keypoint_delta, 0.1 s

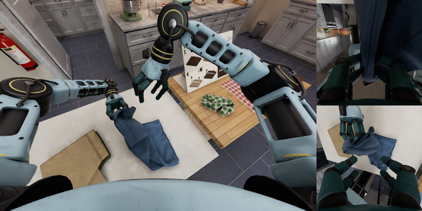R -37 294 257, -32 93 -19, 79 37 48, 52, tips 19 -34 131, 19 34 131, -19 34 131, -19 -34 131. L -160 409 224, 49 0 -87, 87 0 49, 0, tips 18 8 128, 19 -8 129, -19 -10 130, -19 6 128. Base. Head 0 54. Camera 621, 0 81 58, 100 0 0

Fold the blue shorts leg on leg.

R501503502496497497501501504t500500500i500500500m500500500r500500500 L500500500496500497504500502t500482490i500529480m500532478r500473481 B500500500 E499500
